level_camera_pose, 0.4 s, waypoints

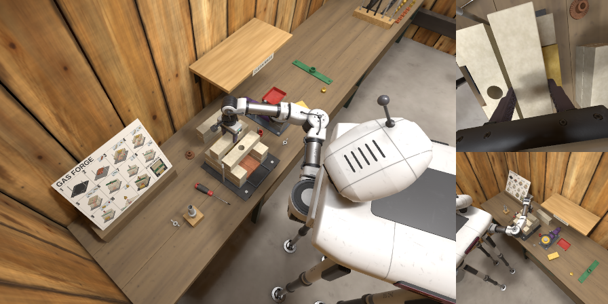R -7 1061 753, -1 100 0, -76 0 65, 56. Base. Camera 1252, -1 85 53, 100 1 0
R498765438499600500424500565056 B500500500

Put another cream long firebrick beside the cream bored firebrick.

R498766438500600500423500564043
